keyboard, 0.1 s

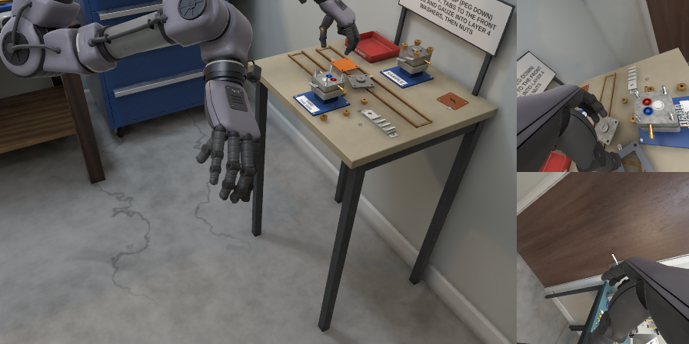R -44 506 565, -36 87 -34, 56 -10 -82, 96, tips 15 -12 123, 26 105 124, 5 106 125, -16 106 122, -40 102 103. L 246 670 1319, 0 100 0, -88 0 47, 59, tips 15 -10 124, 24 -84 125, 5 -84 125, -11 -40 66, -27 -37 60. Base. Camera 797, 2 66 75, 100 -3 0

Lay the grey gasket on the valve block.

L> a1 f5 w2 q7 z9
